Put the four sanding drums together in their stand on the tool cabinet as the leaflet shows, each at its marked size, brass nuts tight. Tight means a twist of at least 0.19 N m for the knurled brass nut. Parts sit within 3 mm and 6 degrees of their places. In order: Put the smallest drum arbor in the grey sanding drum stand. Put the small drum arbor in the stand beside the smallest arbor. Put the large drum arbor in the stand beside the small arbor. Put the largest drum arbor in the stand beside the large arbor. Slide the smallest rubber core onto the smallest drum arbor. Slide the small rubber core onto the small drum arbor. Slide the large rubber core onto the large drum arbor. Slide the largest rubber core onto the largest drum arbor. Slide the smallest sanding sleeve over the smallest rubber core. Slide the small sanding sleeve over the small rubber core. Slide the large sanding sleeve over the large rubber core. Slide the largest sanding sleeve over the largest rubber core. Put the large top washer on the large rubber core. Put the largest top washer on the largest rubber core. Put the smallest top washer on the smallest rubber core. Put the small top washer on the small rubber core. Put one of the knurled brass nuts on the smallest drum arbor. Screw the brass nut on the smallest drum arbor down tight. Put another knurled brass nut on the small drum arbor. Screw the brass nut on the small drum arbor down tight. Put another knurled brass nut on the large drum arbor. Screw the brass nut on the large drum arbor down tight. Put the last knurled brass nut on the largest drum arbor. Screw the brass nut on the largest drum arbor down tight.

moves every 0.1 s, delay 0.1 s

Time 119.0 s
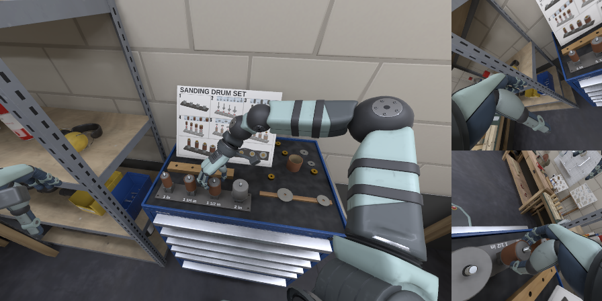C544 R490613332500600499411499455045t512509605i520567605m505567605r492536547e571545316 L420571286500600500540500409081t513510603i518411604m503411605r489410602e401522204

R524472509500502499500m500509500
R537479516i500505500r500500504
R544487519500502500500t500499500
R546494521500503500500
R547500521500503500500
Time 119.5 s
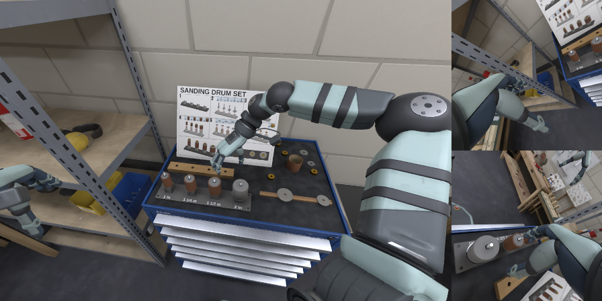C543 R504600340500600500409500458067t512499605i520579605m505579605r492534555e579540309 L420571286500600500540500409081t513510603i518411604m503411605r489410602e401523204

R546503520500503500500
R546504520500503500500e508503496
R545506520500503499500e504503499
R545508520501502499500
R545509520501502499500
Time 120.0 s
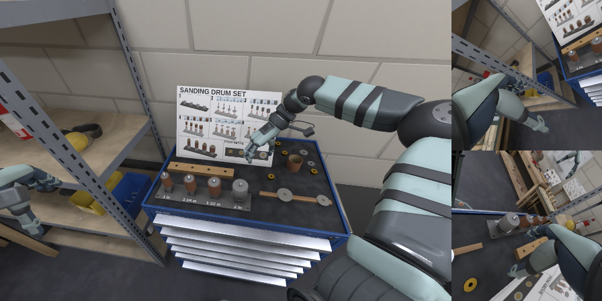C543 R530602352499600499407499464067t512499605i520579605m505579605r492534555e585542306 L420571286500600500540500409081t513510603i518411604m503411605r489410602e401523204

R545511519500503500500
R544513519500503500500
R544514519500503499500
R542515518500502499500
R537516516501502499500
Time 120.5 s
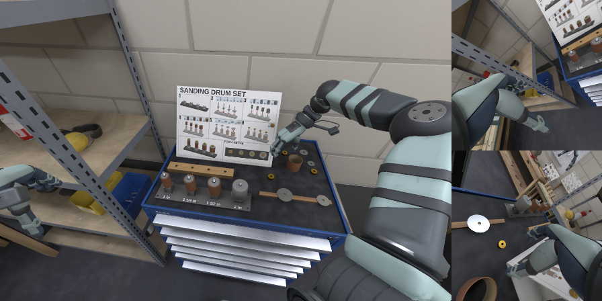C543 R557609365499600500405499469067t512499605i520579605m505579605r492534555e582545309 L420571286500600500540500409081t513510603i518411604m503411605r489410602e400523204

R530516513
R521515508500501500500
R513514504500501500500
R506508501
R501502499
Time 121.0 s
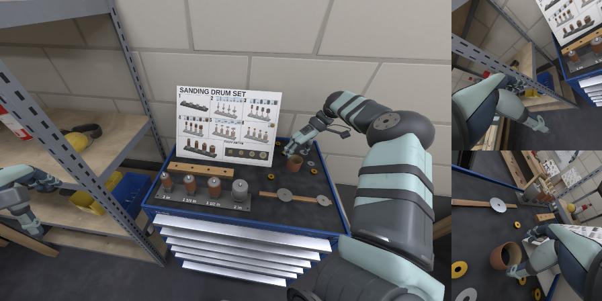C544 R570618371500600500404500471067t512499605i520579605m505579605r492534555e581552313 L420571286500600500540500409081t513510603i518411604m503411605r489410602e400523204

hold
hold
hold
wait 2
R499498498
R498498498
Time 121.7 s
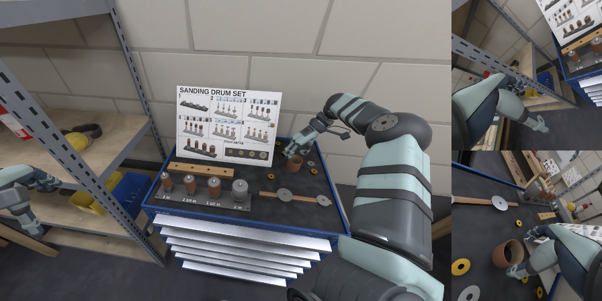C544 R570618371500600500404500471067t512499605i520579605m505579605r492534555e581552313 L420571286500600500540500409081t513510603i518411604m503411605r489410602e400523204

hold
hold
hold
R500506498
R500513498
R500517498
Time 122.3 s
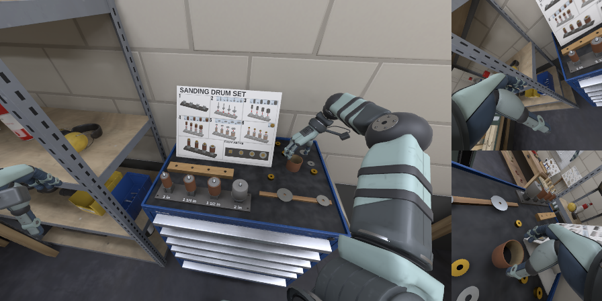C543 R569619371500600500404500471067t512499605i520579605m505579605r492534555e582552314 L420571286500600500540500409081t513510603i518411604m503411605r489410602e401523204

R500516498
R500513498
R499509498
R499505498
hold
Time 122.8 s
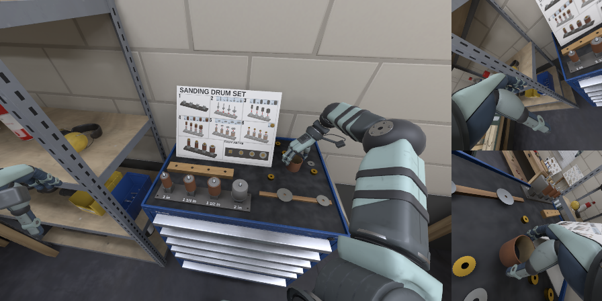C544 R569627371500600500404500471067t512499605i520579605m505579605r492534555e583556314 L420571286500600500540500409081t513510603i518411604m503411605r489410602e400523204

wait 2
Rt500502500i500497500m500497500
Rt500504500i500496500m500495500
Ri500496500
Rt500504500i500496500m500495500
Rt500504500i500496500m500495500
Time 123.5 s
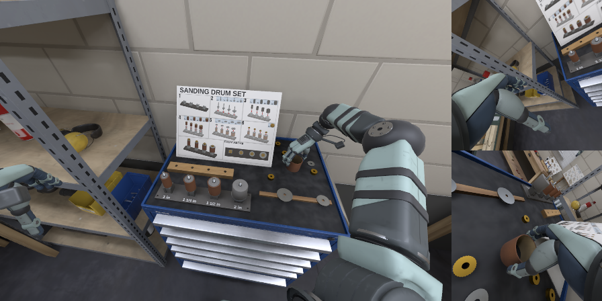C544 R569628371500600500404500471058t513503605i520575605m505574605r492534555e583557314 L420571286500600500540500409081t513510603i518411604m503411605r489410602e400523204

Rt500504500i500495500m500495500
Rt500504500i500496500m500495500
Rt500504500i500495500m500495500
Rt500499500i499500500m501500500
Rt500504500i500499500m500499500
Rt500509500i500497500m500497499r500500498
Rt501513500i500495500m500495499
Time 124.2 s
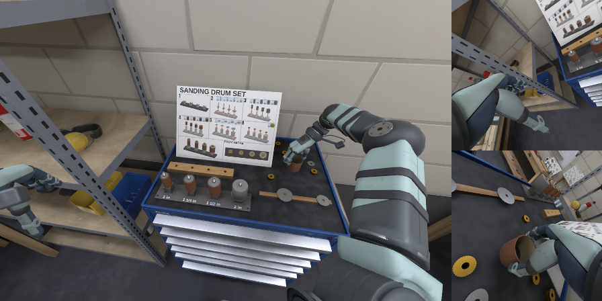C544 R569628371500600500404500471050t513507605i520570605m505569605r492534555e583557314 L420571286500600500540500409081t513510603i518411604m503411605r489410602e401523204

R499494498r500500497
R497486496t501511499i499494499m500493499
R491480492t500510499i499493499r500500498
R482476487r500500498e502483491
R474473481t500511499i500495500r500500498e506481487
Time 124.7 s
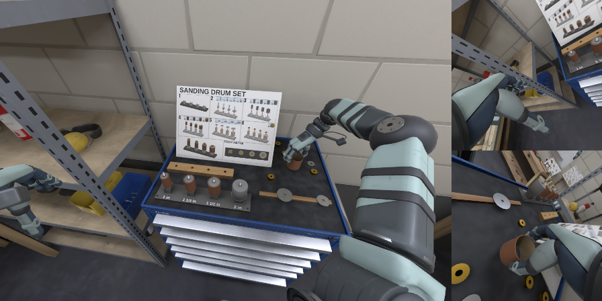C544 R567622369500600500404500471048t513508605i520569605m505568605r492534551e583553312 L420571286500600500540500409081t513510603i518411604m503411605r489410602e400522204

R467471477e510481483
R463471474m500495499r500500498e512484482
R462472473e512489484
R461473473e511493486
R460475472r500501499e509496489
